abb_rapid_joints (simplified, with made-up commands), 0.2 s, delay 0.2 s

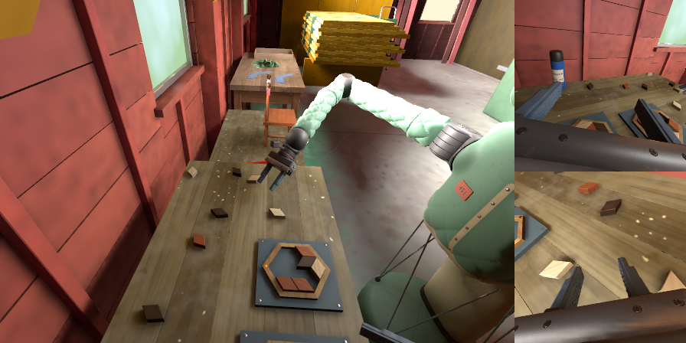R joints 106 59 -111 119 -109 31 28, 786 -179 65, 57 54 -62, 69 -72 0, 53. L joints 4 69 16 126 -98 34 -6, 698 444 239, 85 -51 -11, -52 -84 -12, 110. Torso joints 513. Base. Camera 857 552 657, -4 -81 -59, -100 3 3
T_ROB_R: MoveAbsJ [106.4,59.1,-111.5,118.9,-108.7,30.8,28.2], v10, fine, tool0;
T_ROB_R: g_MoveTo 52.6;
T_ROB_L: MoveAbsJ [4.3,69.2,15.9,125.7,-98.3,34.2,-5.6], v10, fine, tool0;
T_ROB_L: g_MoveTo 110.0;
Set_torso [513.5];
Set_base [0.0,0.0,0.0];

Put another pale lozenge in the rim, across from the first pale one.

T_ROB_R: MoveAbsJ [102.4,60.8,-107.5,120.2,-128.6,41.8,53.8], v150, fine, tool0;
T_ROB_L: MoveAbsJ [4.0,68.9,16.0,125.8,-98.4,34.1,-5.8], v10, fine, tool0;
Set_torso [517.0];
